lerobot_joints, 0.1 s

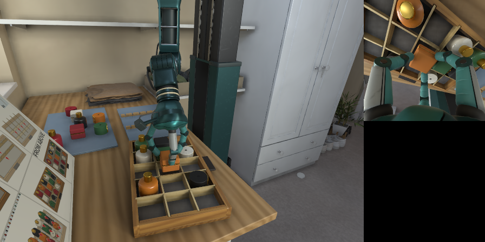R joints -65 -8 112 11 -66 164, 198 298 843, 0 0 -100, -17 -99 0, 54, tips 0 -34 152, 30 18 152, -31 18 152. Torso joints 749. Base. Camera 382 768 1179, -39 -82 -42, -91 42 3
{"j1.pos": -65.1, "j2.pos": -7.6, "j3.pos": 112.5, "j4.pos": 10.5, "j5.pos": -66.2, "j6.pos": 164.2, "grip.pos": 36, "thumb_x.pos": 0.0, "thumb_y.pos": -34.5, "thumb_z.pos": 151.9, "index_x.pos": 30.5, "index_y.pos": 17.6, "index_z.pos": 152.1, "middle_x.pos": -31.1, "middle_y.pos": 17.9, "middle_z.pos": 151.9, "t1.pos": 749.1, "forward.pos": 0.0, "left.pos": 0.0, "turn_left.pos": 0.0}

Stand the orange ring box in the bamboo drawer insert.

{"j1.pos": -64.9, "j2.pos": -8.0, "j3.pos": 108.3, "j4.pos": 11.1, "j5.pos": -61.6, "j6.pos": 163.0, "grip.pos": 26, "thumb_x.pos": 0.0, "thumb_y.pos": -25.7, "thumb_z.pos": 149.3, "index_x.pos": 15.5, "index_y.pos": 11.6, "index_z.pos": 147.1, "middle_x.pos": -17.0, "middle_y.pos": 11.9, "middle_z.pos": 147.9, "t1.pos": 749.1, "forward.pos": 0.0, "left.pos": 0.0, "turn_left.pos": 0.0}
